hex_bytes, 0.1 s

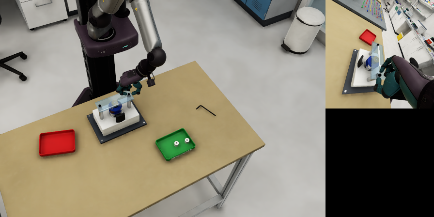R -87 1101 888, 0 100 -2, -100 0 -9, 8, tips 18 30 106, 18 64 108, 6 43 74, -10 41 66, -22 39 60. Base. Camera 1255, 4 80 60, 100 -5 0

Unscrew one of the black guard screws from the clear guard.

7FD7F18017F87F7A96EAF800800800800800800800800800800800800800800800800800800
